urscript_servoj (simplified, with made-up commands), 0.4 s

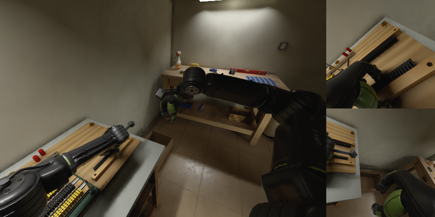R joints 110 69 -92 119 75 -77 52, 467 -286 262, -1 0 -100, 100 0 -1, 30, tips 15 24 124, 24 69 125, 6 69 125, -10 40 66, -21 39 59. L joints 79 -7 -99 52 48 -83 102, 604 -28 31, 0 0 -100, -81 -58 0, 49, tips 15 -13 124, 24 -78 125, 6 -78 125, -10 -40 66, -21 -39 60. Torso joints 450. Base. Camera 101 -47 589, 73 -42 -54, -50 -87 0
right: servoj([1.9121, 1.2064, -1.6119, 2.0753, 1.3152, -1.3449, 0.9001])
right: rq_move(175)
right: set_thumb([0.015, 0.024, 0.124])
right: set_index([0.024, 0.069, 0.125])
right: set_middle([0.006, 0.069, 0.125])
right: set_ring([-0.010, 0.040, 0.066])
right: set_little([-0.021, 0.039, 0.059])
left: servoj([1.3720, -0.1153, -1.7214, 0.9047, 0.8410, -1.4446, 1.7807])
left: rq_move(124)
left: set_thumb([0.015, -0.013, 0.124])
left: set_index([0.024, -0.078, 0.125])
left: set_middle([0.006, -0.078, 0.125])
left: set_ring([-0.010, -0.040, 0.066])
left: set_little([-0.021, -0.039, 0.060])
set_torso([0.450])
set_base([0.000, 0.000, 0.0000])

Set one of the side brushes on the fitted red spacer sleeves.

right: servoj([1.9115, 1.2069, -1.6124, 2.0772, 1.3139, -1.3444, 0.9016])
right: set_thumb([0.015, 0.025, 0.124])
left: servoj([1.3825, -0.0897, -1.6794, 0.9532, 0.8223, -1.4799, 1.7607])
left: rq_move(170)
left: set_thumb([0.017, -0.039, 0.119])
left: set_index([0.022, -0.066, 0.123])
left: set_middle([0.006, -0.066, 0.122])
left: set_ring([-0.010, -0.040, 0.061])
left: set_little([-0.020, -0.039, 0.056])
set_base([0.000, 0.000, 0.0003])
